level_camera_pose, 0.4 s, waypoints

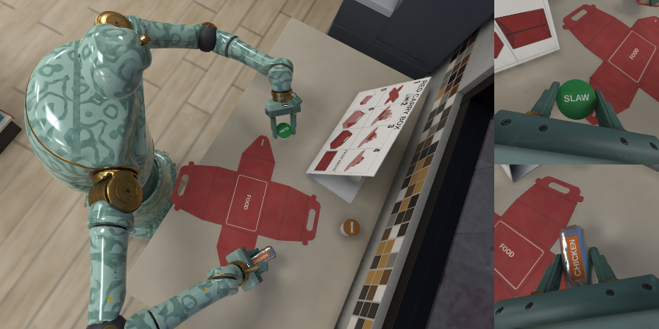R 162 1110 70, 57 76 32, 50 -1 -87, 45. L 251 1095 496, 18 71 -68, -97 0 -25, 57. Base. Camera 1180, 11 94 32, 99 -11 0
R540777268557576532550499413045 L563774374518571432403500475057 B500500500

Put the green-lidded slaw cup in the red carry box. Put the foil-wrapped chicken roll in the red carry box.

R536777285538576553581500442044 L550773353512571431401500483055
